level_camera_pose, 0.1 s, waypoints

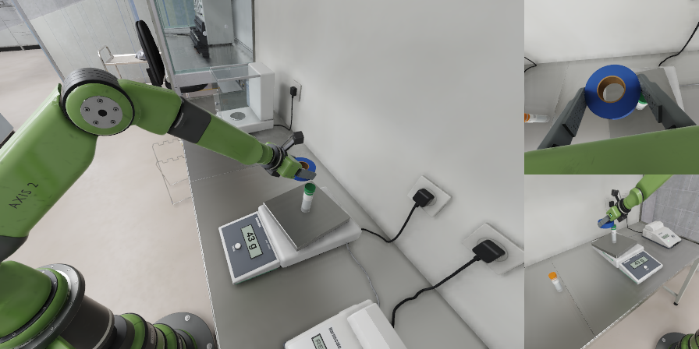R 122 430 489, 65 62 44, 56 0 -83, 82. Camera 669, 0 69 73, 100 0 0
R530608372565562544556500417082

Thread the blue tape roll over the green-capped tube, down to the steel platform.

R536605360569561539549500413074
